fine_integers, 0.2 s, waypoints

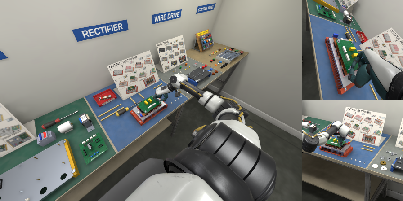R 424 -447 97, 6 6 -100, 71 69 9, 1, tips 17 34 106, 18 56 109, 6 45 63, -10 43 56, -22 42 51. Base. Head -40 48. Camera 51 -57 699, 51 -43 -74, -64 -77 0
42436,-44675,9745,12109,28627,1293,91,1745,3446,10621,1846,5606,10851,648,4466,6281,-1028,4294,5556,-2190,4187,5054,0,0,0,-6964,8345

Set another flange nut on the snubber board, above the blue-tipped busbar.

42500,-44768,8906,12094,28620,1273,0,1804,3972,10361,1961,5018,10475,648,4468,6273,-1005,4237,5569,-2150,4183,5048,-7,-7,-6,-6966,8347
